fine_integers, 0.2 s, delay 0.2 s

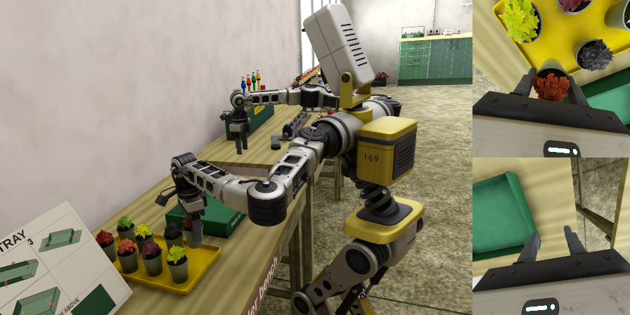R 520 61 962, 1 0 -100, 41 -91 1, 50. L 239 521 898, 0 1 -100, 95 -31 0, 58. Base. Camera -554 1007 1454, 72 -61 -35, -67 -74 -9
51976,6123,96177,30691,6504,67,4969,23939,52097,89814,-25387,-18435,-58,5789,0,0,0

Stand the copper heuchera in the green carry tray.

51979,6127,96177,30691,6504,68,4969,25505,50476,92367,-25402,-18426,-58,5479,-4,-1,1
